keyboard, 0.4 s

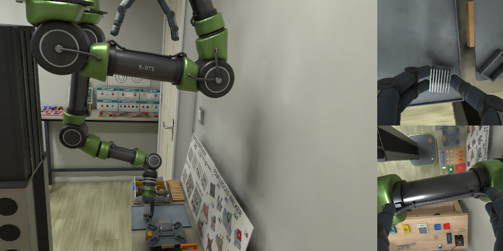R -106 7 772, 0 100 0, 98 0 19, 126, tips 0 -75 146, 12 74 147, -12 74 147. L -117 779 1127, 2 100 0, -5 0 -100, 23, tips 0 21 145, 12 -20 147, -12 -20 147. Base. Camera 1625, 2 30 95, 100 -8 0

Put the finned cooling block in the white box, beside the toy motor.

L> d19 r14 w91 i5 e32 l6 x15
